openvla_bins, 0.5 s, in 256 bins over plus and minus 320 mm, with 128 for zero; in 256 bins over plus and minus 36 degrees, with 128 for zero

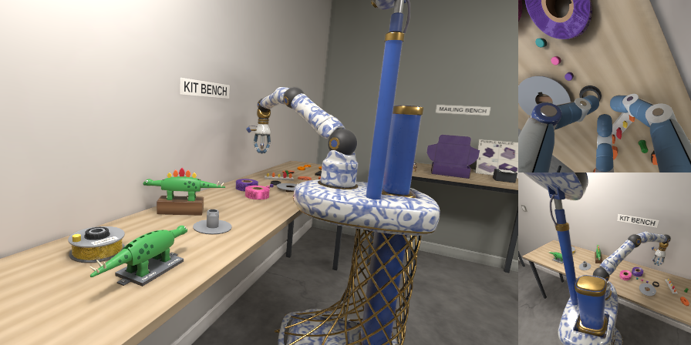R 15 -123 1822, -5 98 20, 0 -20 98, 16, tips 0 -16 147, 14 8 147, -14 8 147. Base. Camera 434, 6 -98 -20

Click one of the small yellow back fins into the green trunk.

128 128 128 128 128 128 28 128 128 128 128 128 128 128 128 128 124 95 128
